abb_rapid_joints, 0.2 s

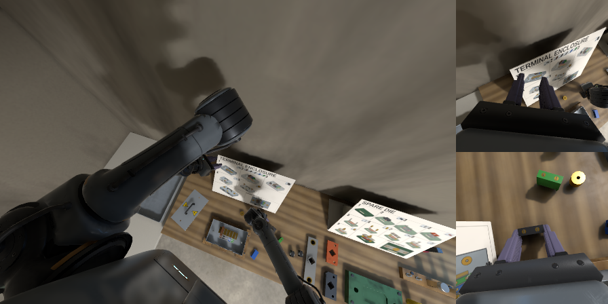R joints 18 11 -71 58 -12 -78 -26, 330 -148 20, 12 -48 -87, -97 -23 0, 45. L joints 97 -19 147 129 73 -58 -50, 396 231 337, 61 -25 -75, -36 -93 1, 32. Torso joints 757. Base. Camera 210 35 1018, 35 24 -90, 57 -82 0
T_ROB_R: MoveAbsJ [17.6,11.0,-71.3,58.5,-12.4,-78.2,-25.7], vmax, fine, tool0;
T_ROB_R: g_MoveTo 44.9;
T_ROB_L: MoveAbsJ [97.4,-18.5,146.7,128.7,73.4,-57.7,-49.5], vmax, fine, tool0;
T_ROB_L: g_MoveTo 32.0;
Set_torso [756.7];
Set_base [0.0,0.0,0.0];

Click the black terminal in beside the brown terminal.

T_ROB_R: MoveAbsJ [19.1,10.9,-72.4,57.6,-18.9,-77.5,-19.0], vmax, fine, tool0;
T_ROB_R: g_MoveTo 35.3;
Set_base [0.0,0.1,0.0];
